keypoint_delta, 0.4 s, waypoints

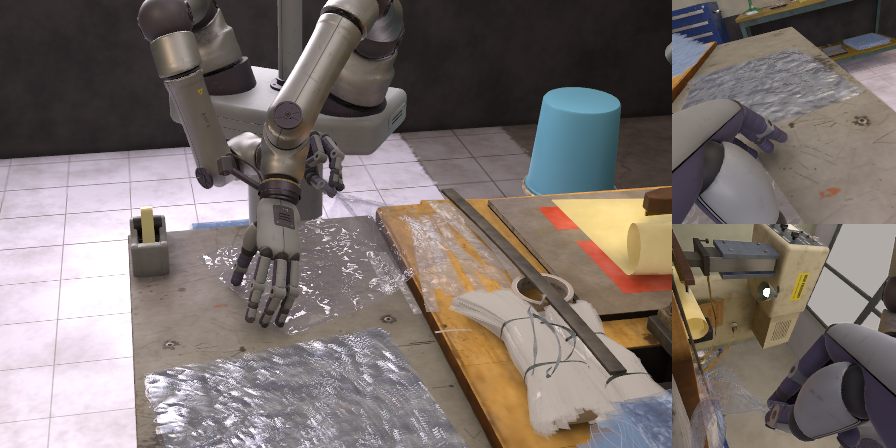R 7 722 1503, 38 24 -89, 64 -77 7, 0, tips 18 43 138, 23 57 139, 5 57 138, -11 27 71. L -120 786 1246, -35 91 -20, -34 8 94, 106, tips 17 10 135, 28 -115 137, 5 -116 138, -18 -116 133. Camera 804, 1 47 88, 100 -2 0

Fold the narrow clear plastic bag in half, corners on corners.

R447500450490522504483518496t500516495i499491497m500494497r500500500 L499506501501501498501498498t497496501m500500500r500501501
